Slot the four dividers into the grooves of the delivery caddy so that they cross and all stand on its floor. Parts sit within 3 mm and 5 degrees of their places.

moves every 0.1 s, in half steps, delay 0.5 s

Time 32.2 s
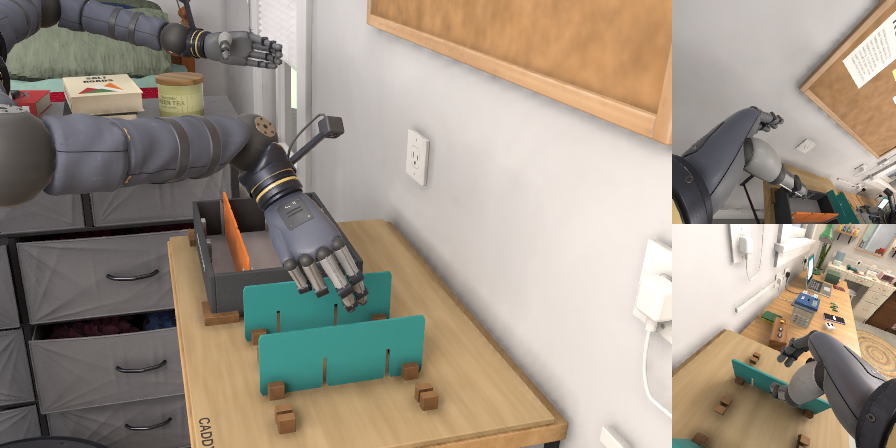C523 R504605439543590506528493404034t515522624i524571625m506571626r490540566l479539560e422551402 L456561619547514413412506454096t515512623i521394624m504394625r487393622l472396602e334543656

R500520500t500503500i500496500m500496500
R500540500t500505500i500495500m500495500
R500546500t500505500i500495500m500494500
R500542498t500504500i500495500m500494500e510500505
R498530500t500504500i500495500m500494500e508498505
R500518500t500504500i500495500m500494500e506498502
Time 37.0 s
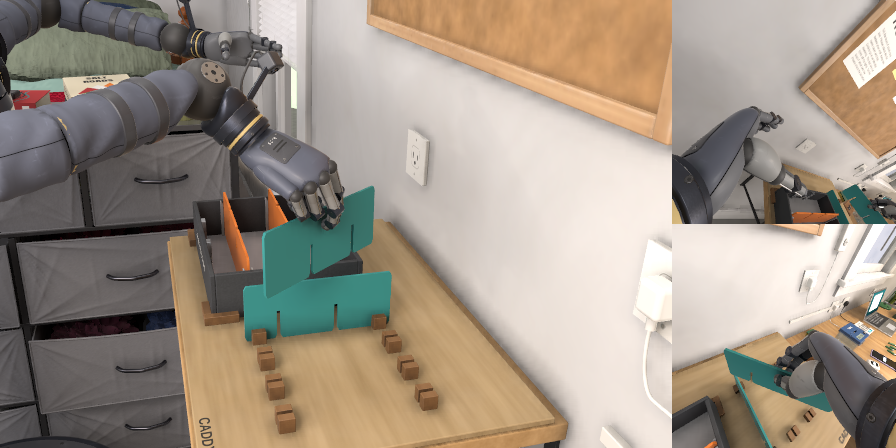C523 R496585459531589532582492443000t515537624i524551625m504550625r491538559l480538554e409554395 L456561619547514413412507454096t515512623i521394624m504394625r487393622l472396602e334543656

R485496541500462500500
R487496541500462500500
R487498543502462500500
R485498543502462500500
R485498541500462500500
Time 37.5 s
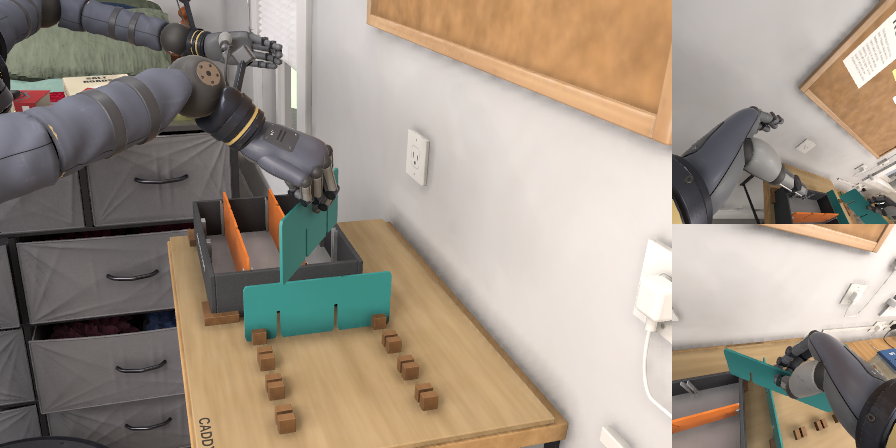C523 R492584470518589541597492475000t515537624i524551625m504550625r491538559l480538554e407555395 L456561619547514413412506454096t515512623i521394624m504394625r487393622l472396602e334543656

R487498541500462500500
R487498543500462500500
R487498543500462500500
R487500543500462500500
R485500543500462500500
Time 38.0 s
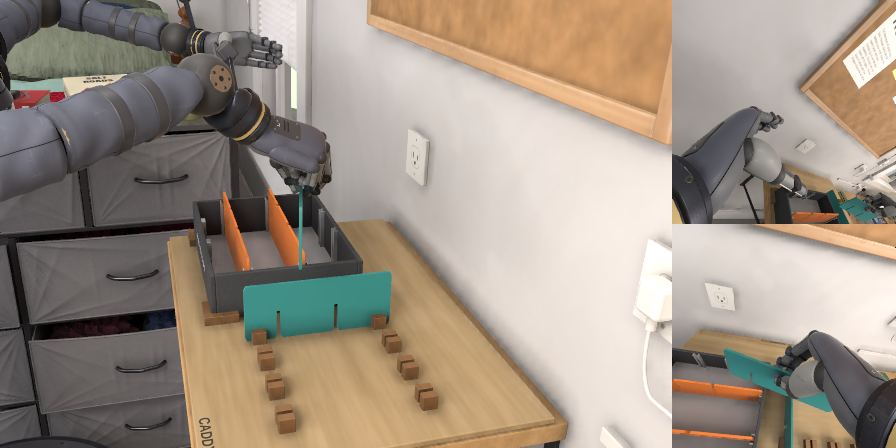C523 R487584482502589545599492511000t515537624i524551625m504550625r491538559l480538554e410553396 L456561619547514413412506454096t515512623i521394624m504394625r487393622l472396602e334543656

R485498543500462500500
R487500543500462500500
R487502543500462500500
R485502543502462500500e536478529
R485500543502462500500e540478531
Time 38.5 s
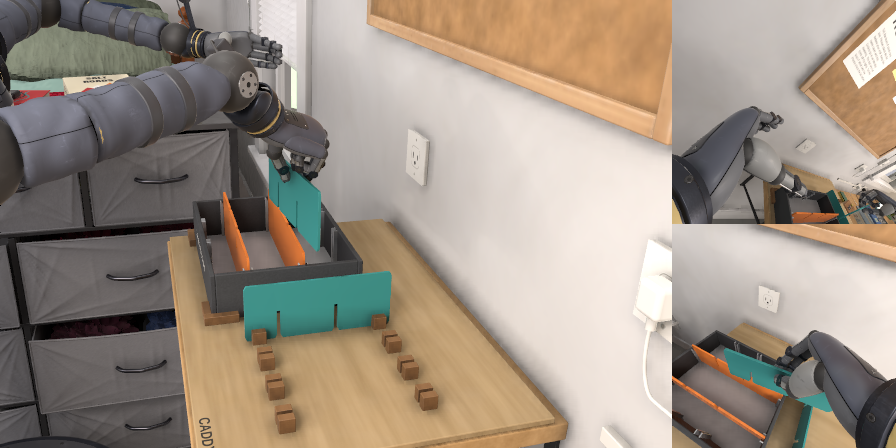C523 R483583493486589543589492545000t515537624i524551625m504550625r491538559l480538554e417550399 L456561619547514413412506454096t515512623i521394624m504394625r487393622l472396602e334543656

R487498543500462498500
R485504545500462500500
R485504545500462500500
R485504545500462500500
R485504545500462500500
